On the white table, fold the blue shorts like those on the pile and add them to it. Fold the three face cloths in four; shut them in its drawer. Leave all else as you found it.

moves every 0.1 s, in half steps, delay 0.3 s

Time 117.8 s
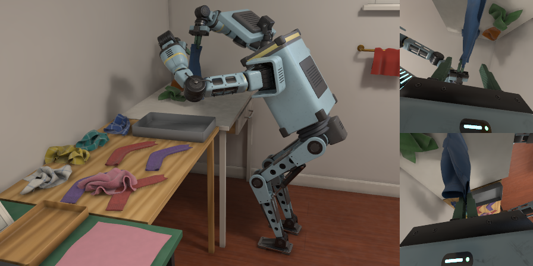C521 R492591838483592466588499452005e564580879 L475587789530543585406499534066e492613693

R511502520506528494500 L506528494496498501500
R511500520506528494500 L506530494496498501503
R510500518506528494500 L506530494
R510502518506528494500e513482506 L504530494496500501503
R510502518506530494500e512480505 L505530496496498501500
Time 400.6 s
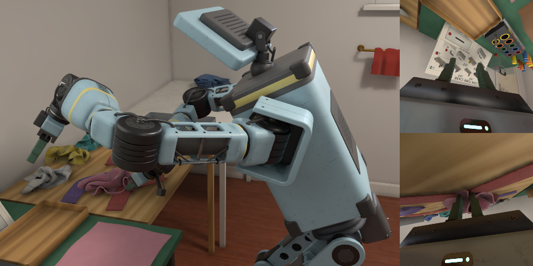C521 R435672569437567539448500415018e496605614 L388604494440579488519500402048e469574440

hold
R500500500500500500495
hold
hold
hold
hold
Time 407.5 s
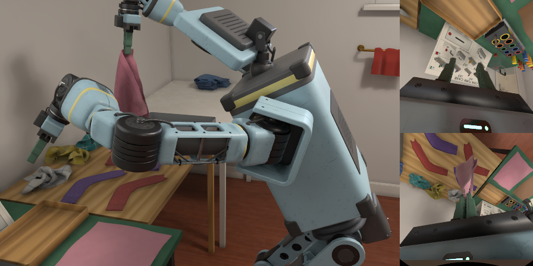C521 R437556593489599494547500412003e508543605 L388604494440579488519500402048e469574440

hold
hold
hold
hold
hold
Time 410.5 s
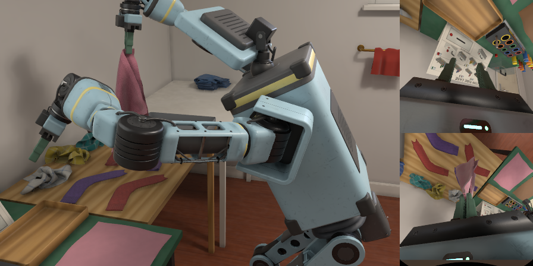C521 R438556596489599494548500412003e508543607 L389604496440579488519500402048e469574443

B500487500
B500485500
B500484500
B500483500
B499481500
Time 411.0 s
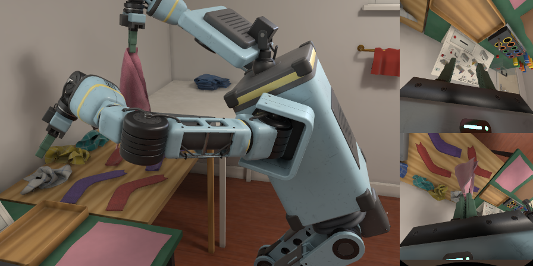C521 R440556602489599494548500412003e511543614 L391604503440579488519500402048e472574449

B499480500
B499479500
B500477500
B500476500
B500475500
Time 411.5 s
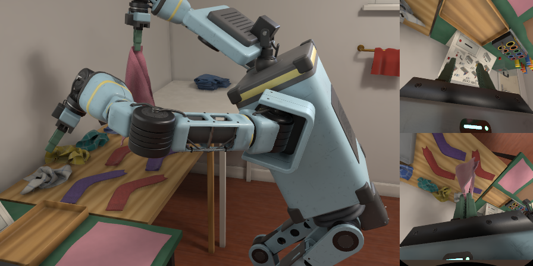C521 R443556612489599494548500412003e514543624 L394604513440579488519500402048e475574459

B499474500
B499472500
B499471500
B499471500
B499470500
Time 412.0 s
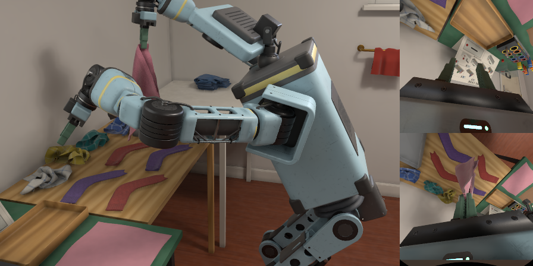C521 R448556626489599494548500412003e518543637 L398604526440579488519500402048e479574473

B500468501
B500467501
B499467500
B499466500
B499465500
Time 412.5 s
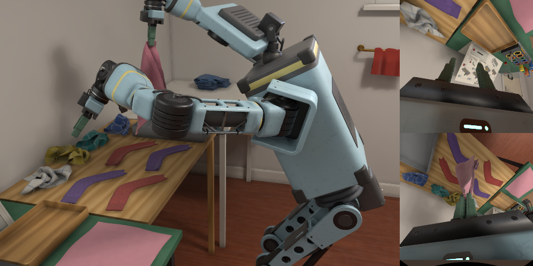C521 R453556642489599494548500412003e523543654 L404604542440579488519500402048e485574489

B499464500
B499464500
B499463500
B499462500
B499462500
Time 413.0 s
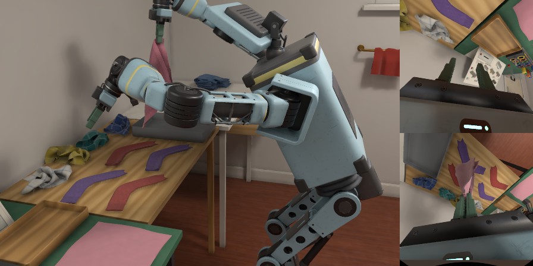C521 R459556661489599494548500412003e529543672 L410604561440579488519500402048e491574508

B499462500
B499461500
B499460500
B499460500
B499460500
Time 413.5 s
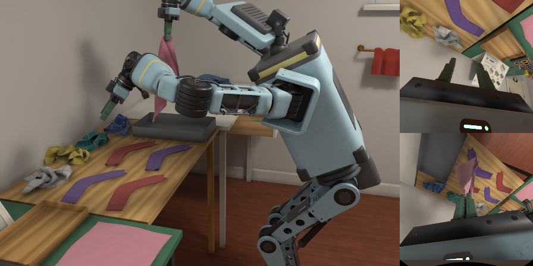C521 R465556681489599494548500412003e536543692 L416604581440579488519500402048e497574528

B499460500
B499460500
B499459501
B499459501
B499459500
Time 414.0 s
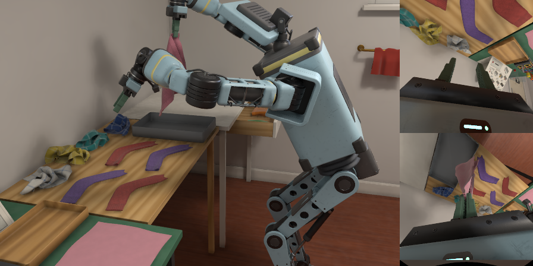C521 R472556702489599494548500412003e542543713 L423604602440579488519500402048e504574549

B499460500
B500460500
B500460500
B499460500
B499460500
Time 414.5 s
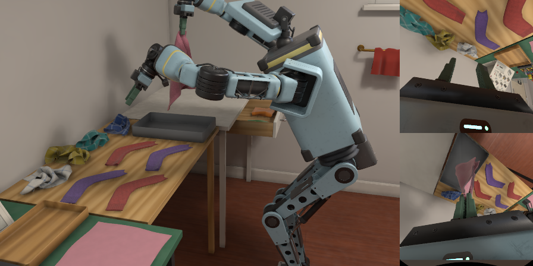C521 R479556723489599494548500412003e549543735 L430604624440579488519500402048e511574570

B499460500
B499461500
B499461500
B499462500
B499463500
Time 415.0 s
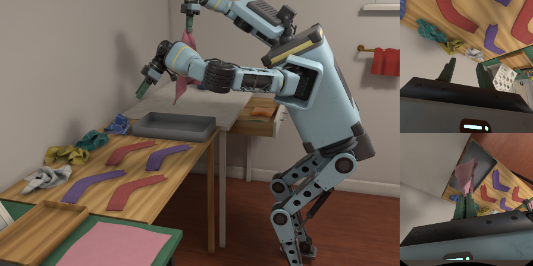C521 R485556744489599494548500412003e556543756 L436604645440579488519500402048e517574592

B499463500
B499463500
B499464500
B499465500
B499466500
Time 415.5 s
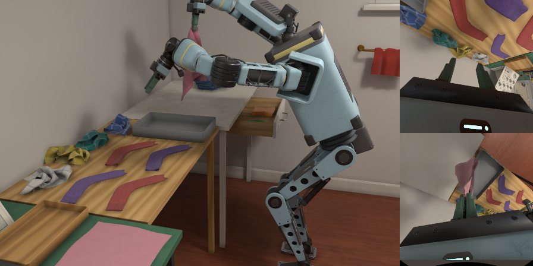C521 R492556764489599494548500412003e562543776 L443604665440579488519500402048e524574611

B499467501
B499468501
B500468500
B500469500
B499471500
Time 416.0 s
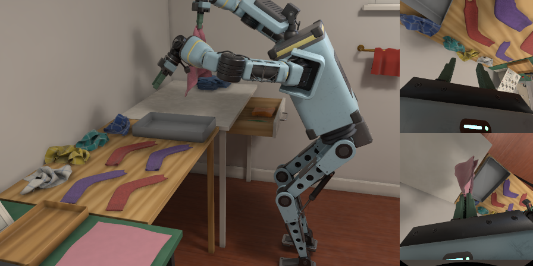C521 R497556782489599494548500412003e568543793 L449604682440579488519500402048e530574629

B499472500
B499473500
B499473500
B500474500
B500476500
